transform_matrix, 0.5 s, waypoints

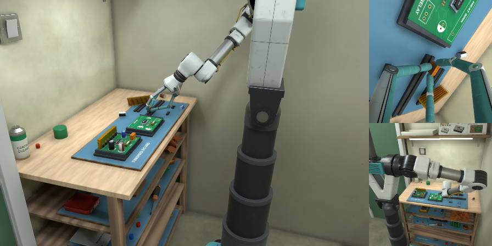R 494 -363 41, 62 4 -78, 78 -1 62, 15, tips 0 -3 199, 17 9 199, -17 8 199. Base. Camera 17 828 567, 23 -88 -42, -96 -27 3
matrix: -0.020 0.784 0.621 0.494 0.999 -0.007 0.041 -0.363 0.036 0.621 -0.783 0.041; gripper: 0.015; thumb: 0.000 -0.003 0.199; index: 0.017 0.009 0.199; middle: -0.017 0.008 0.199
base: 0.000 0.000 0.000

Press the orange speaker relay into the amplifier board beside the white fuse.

matrix: -0.021 0.775 0.631 0.495 0.999 -0.006 0.039 -0.364 0.034 0.632 -0.775 0.032; gripper: 0.000; index: 0.007 0.007 0.196; middle: -0.007 0.007 0.196
